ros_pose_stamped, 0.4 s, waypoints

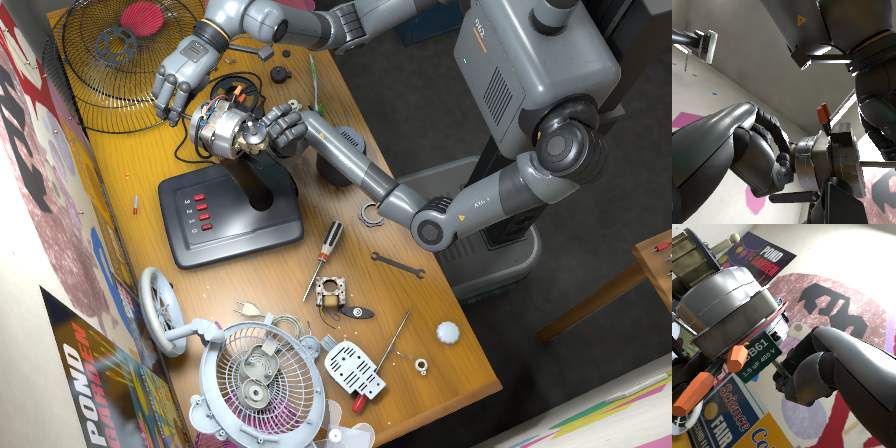R 710 -63 385, 58 33 -75, 54 54 65, 0, tips 16 43 121, 24 50 124, 6 49 121, -14 43 56. L 575 8 373, 64 47 61, 67 6 -74, 0, tips 18 -38 108, 24 -51 109, 6 -44 75, -13 -40 67. Base. Camera 675 587 1384, -16 -35 -93, -94 33 4
right_pose: {position: {x: 0.7102, y: -0.0626, z: 0.3848}, orientation: {x: 0.387, y: 0.852, z: 0.286, w: 0.208}}
right_gripper: {position: 0.0000}
right_thumb: {thumb_x: 0.0157, thumb_y: 0.0432, thumb_z: 0.1214}
right_index: {index_x: 0.0237, index_y: 0.0498, index_z: 0.1239}
right_middle: {middle_x: 0.0056, middle_y: 0.0492, middle_z: 0.1211}
right_ring: {ring_x: -0.0136, ring_y: 0.0432, ring_z: 0.0562}
left_pose: {position: {x: 0.5754, y: 0.0085, z: 0.3726}, orientation: {x: -0.422, y: 0.125, z: -0.541, w: 0.717}}
left_gripper: {position: 0.0000}
left_thumb: {thumb_x: 0.0176, thumb_y: -0.0381, thumb_z: 0.1077}
left_index: {index_x: 0.0243, index_y: -0.0511, index_z: 0.1094}
left_middle: {middle_x: 0.0056, middle_y: -0.0435, middle_z: 0.0747}
left_ring: {ring_x: -0.0131, ring_y: -0.0403, ring_z: 0.0667}
base: {forward: 0.0000, left: 0.0000, turn_left: 0.000}

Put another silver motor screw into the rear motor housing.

right_pose: {position: {x: 0.7097, y: -0.0633, z: 0.3866}, orientation: {x: 0.386, y: 0.852, z: 0.285, w: 0.208}}
right_gripper: {position: 0.0002}
right_thumb: {thumb_x: 0.0216, thumb_y: 0.0715, thumb_z: 0.1065}
right_index: {index_x: 0.0227, index_y: 0.0319, index_z: 0.1148}
right_middle: {middle_x: 0.0056, middle_y: 0.0406, middle_z: 0.1157}
right_ring: {ring_x: -0.0134, ring_y: 0.0426, ring_z: 0.0565}
left_pose: {position: {x: 0.5836, y: 0.0097, z: 0.3781}, orientation: {x: -0.422, y: 0.125, z: -0.541, w: 0.717}}
left_thumb: {thumb_x: 0.0177, thumb_y: -0.0417, thumb_z: 0.1075}
left_index: {index_x: 0.0243, index_y: -0.0481, index_z: 0.1075}
left_middle: {middle_x: 0.0056, middle_y: -0.0435, middle_z: 0.0717}
left_ring: {ring_x: -0.0131, ring_y: -0.0403, ring_z: 0.0637}
base: {forward: -0.0001, left: 0.0000, turn_left: 0.000}
